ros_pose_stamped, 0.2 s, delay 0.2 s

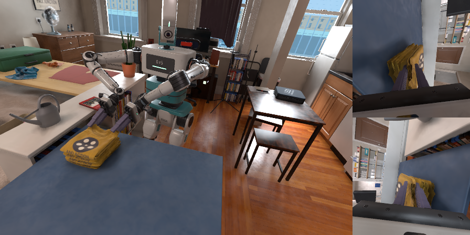R 575 -145 889, 91 6 -42, -41 -10 -91, 26. L 543 -14 890, 91 -10 -40, 41 10 91, 26. Base. Camera 1071 570 1442, -78 -36 -51, -46 88 9
right_pose: {position: {x: 0.5750, y: -0.1445, z: 0.8890}, orientation: {x: -0.636, y: 0.552, z: -0.382, w: 0.381}}
right_gripper: {position: 0.0260}
left_pose: {position: {x: 0.5432, y: -0.0143, z: 0.8897}, orientation: {x: 0.580, y: 0.602, z: 0.337, w: 0.432}}
left_gripper: {position: 0.0258}
base: {forward: 0.0000, left: 0.0000, turn_left: 0.000}

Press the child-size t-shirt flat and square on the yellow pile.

right_pose: {position: {x: 0.5476, y: -0.1515, z: 0.8910}, orientation: {x: -0.635, y: 0.552, z: -0.382, w: 0.382}}
left_pose: {position: {x: 0.5170, y: -0.0217, z: 0.8908}, orientation: {x: 0.580, y: 0.602, z: 0.338, w: 0.433}}
base: {forward: -0.0001, left: 0.0000, turn_left: 0.000}
